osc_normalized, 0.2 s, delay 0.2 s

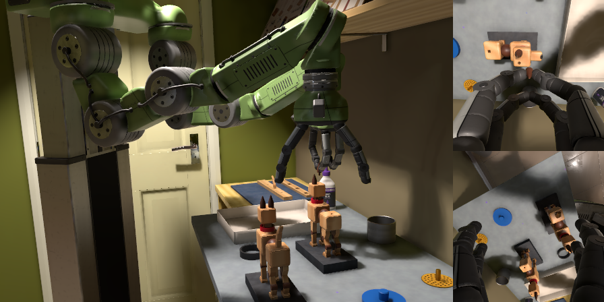R 598 -232 271, 0 0 -100, -99 -14 0, 126, tips 18 -74 147, 18 74 147, -18 74 147, -18 -74 147. L 563 81 225, 0 1 -100, -57 82 1, 4, tips 19 11 146, 18 -10 146, -18 -3 146, -18 7 146. Base. Camera 710 -972 436, -36 92 -16, 93 36 -5

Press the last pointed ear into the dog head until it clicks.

[0.000, 0.000, 0.000, 0.000, 0.000, 0.000, -1.00, 0.000, 0.000, 0.000, 0.000, 0.000, 0.000, 0.000, 0.000, 0.000, 0.000, 0.000, 0.000, 0.004, -0.006, -0.010, 0.000, 0.000, 0.000, 1.00, 0.000, 0.000, 0.000, 0.000, 0.000, 0.000, 0.000, 0.000, 0.000, 0.000, 0.000, 0.000, 0.000, 0.000, 0.000]
